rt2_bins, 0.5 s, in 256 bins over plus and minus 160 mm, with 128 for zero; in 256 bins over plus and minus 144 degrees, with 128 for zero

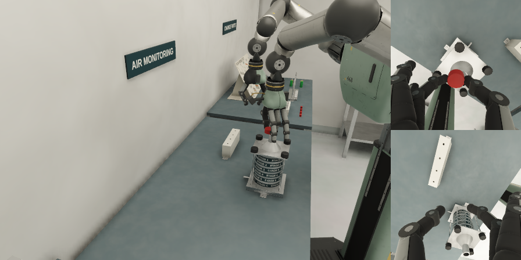R 441 -226 276, 0 1 -100, -100 -5 0, 39, tips 0 -29 145, 23 97 134, 0 28 147, -23 101 131. L 434 22 265, 0 0 -100, 20 -98 0, 25, tips 0 23 144, 23 -78 145, 0 -20 146, -23 -78 145. Base. Camera 721 896 681, -2 -90 -43, -100 3 -1

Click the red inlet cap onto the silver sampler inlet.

0 128 127 128 128 128 128 175 128 128 128 128 128 128 128 128 128 128 128 128 112 110 122 128 128 128 234 128 128 128 128 128 128 128 128 128 128 128 128 128 128 128
